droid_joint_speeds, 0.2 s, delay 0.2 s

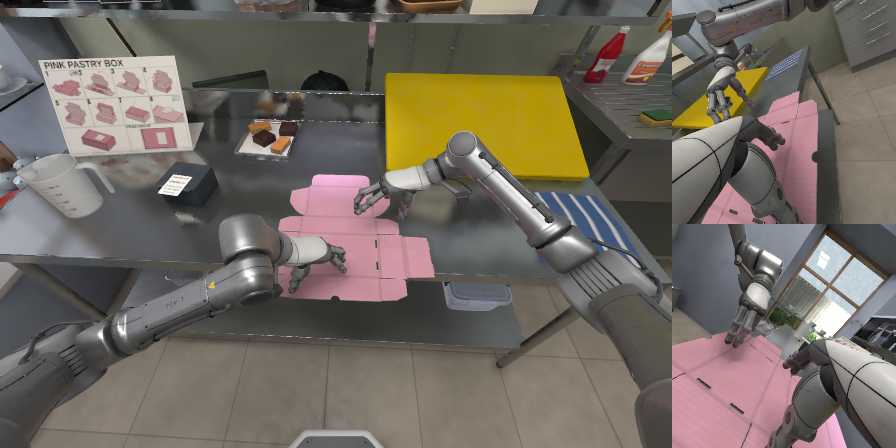R joints 42 37 -30 87 99 -72 -57, 647 -113 931, -1 33 -94, -3 94 33, 104, tips 9 -10 133, 26 112 135, 6 113 135, -11 43 71. L joints 26 36 -51 130 35 -71 15, 479 41 893, 3 -4 -100, -51 86 -5, 104, tips 9 10 133, 26 -112 135, 6 -113 135, -11 -43 71. Torso joints 781. Base. Head 0 49. Camera 134 0 1477, 66 0 -75, 0 -100 0

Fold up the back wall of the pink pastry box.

[0.01, -0.01, 0.00, -0.01, 0.00, 0.00, -0.01, 0.00, 0.000, 0.000, 0.000, 0.000, 0.000, 0.000, 0.000, 0.000, 0.000, 0.000, 0.000, 0.000, -0.01, -0.02, -0.04, 0.01, -0.06, -0.04, 0.03, 0.00, 0.000, 0.000, 0.000, 0.000, 0.000, 0.000, 0.000, 0.000, 0.000, 0.000, 0.000, 0.000, 0.000, 0.000, 0.000, 0.00, 0.00, 0.00]
